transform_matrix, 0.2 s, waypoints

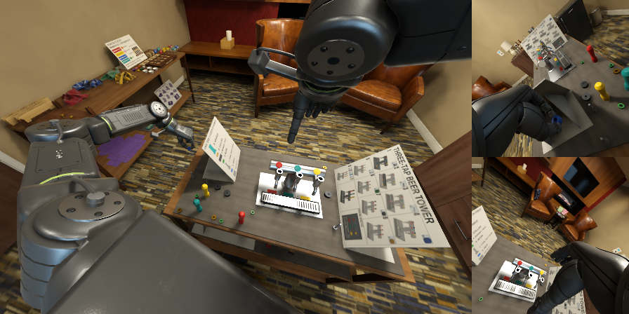R 408 57 569, 0 0 -100, 100 0 0, 81, tips 13 -10 103, 18 89 104, 3 90 105, -11 90 102, -24 88 86. L 451 479 238, 0 0 -100, -46 89 0, 4, tips 13 -27 105, 14 -50 106, 6 -37 53, -8 -35 48, -18 -35 43. Base. Camera 120 41 773, 56 31 -77, 49 -87 0
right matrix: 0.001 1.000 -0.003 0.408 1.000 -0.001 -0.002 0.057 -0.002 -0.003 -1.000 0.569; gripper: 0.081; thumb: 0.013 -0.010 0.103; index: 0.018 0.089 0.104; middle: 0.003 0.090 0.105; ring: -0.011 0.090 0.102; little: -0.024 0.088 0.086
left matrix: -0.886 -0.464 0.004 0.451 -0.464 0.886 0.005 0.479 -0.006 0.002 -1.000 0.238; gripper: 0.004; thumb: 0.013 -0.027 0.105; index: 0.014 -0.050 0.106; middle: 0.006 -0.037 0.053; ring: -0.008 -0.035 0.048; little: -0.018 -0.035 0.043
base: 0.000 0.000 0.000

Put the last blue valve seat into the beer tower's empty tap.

right matrix: 0.000 1.000 -0.002 0.408 1.000 0.000 -0.002 0.057 -0.002 -0.002 -1.000 0.569
left matrix: -0.865 -0.502 0.003 0.484 -0.502 0.865 0.004 0.452 -0.004 0.002 -1.000 0.295; gripper: 0.000; thumb: 0.015 -0.040 0.100; index: 0.016 -0.037 0.101; middle: 0.006 -0.038 0.053; ring: -0.008 -0.034 0.048; little: -0.018 -0.034 0.043
